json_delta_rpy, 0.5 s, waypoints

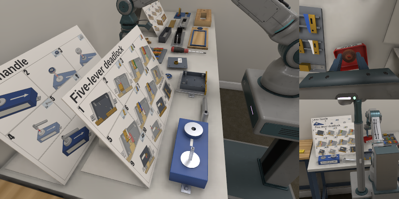R 710 -22 77, 0 0 -100, -19 98 0, 41. Base. Camera 420 712 452, 21 -74 -64, -97 -26 -2

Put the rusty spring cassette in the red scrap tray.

{"arm": {"position": {"x": 20.6, "y": 0.3, "z": -20.0}, "rotation": {"roll": 0.0, "pitch": -0.5, "yaw": 0.2}, "grip": 0.28}}
